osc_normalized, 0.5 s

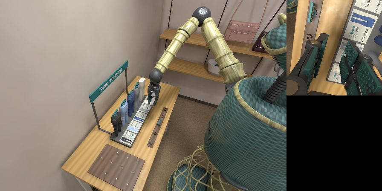R 571 -198 199, 0 -1 -100, 100 -7 0, 32. Camera 413 579 963, 21 -71 -67, -95 -32 4

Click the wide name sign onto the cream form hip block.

[-0.353, 0.185, -0.561, 0.000, 0.000, 0.000, 0.42]
